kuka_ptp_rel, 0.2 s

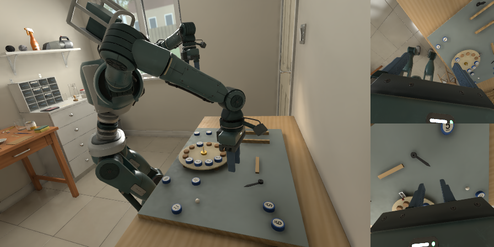R joints -1 113 -33 98 -68 55 46, 318 -560 99, 0 0 -100, -78 -63 0, 38. L joints 109 0 -81 77 -73 103 -99, 410 -76 325, 0 0 -100, 0 -100 0, 110. Torso joints 385. Base. Camera 30 -1015 453, 29 89 -36, 93 -35 -13

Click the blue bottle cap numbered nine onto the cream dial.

R: PTP_REL {A1 -0.94, A2 -3.42, A3 0.98, A4 -10.34, A5 1.95, A6 3.57, A7 -4.91}
